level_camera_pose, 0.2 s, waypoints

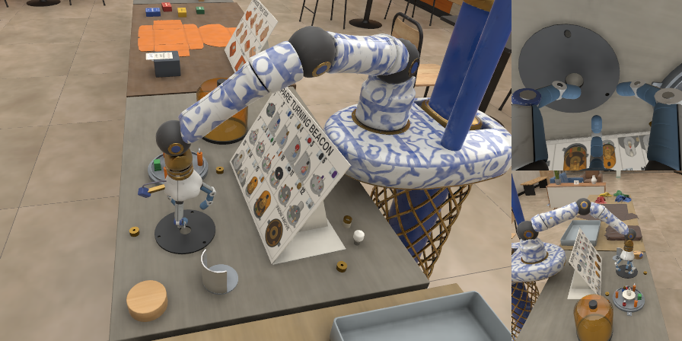R -147 687 730, 3 99 17, 13 -17 98, 59, tips 0 -33 135, 34 20 137, -34 20 137. Base. Camera 722, 2 60 80, 100 -4 0
R463672433503599517513483598059t500500500i500500500m500500500 B500500500

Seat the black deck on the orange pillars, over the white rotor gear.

R463672433503599517513483598064i503502502m497502502
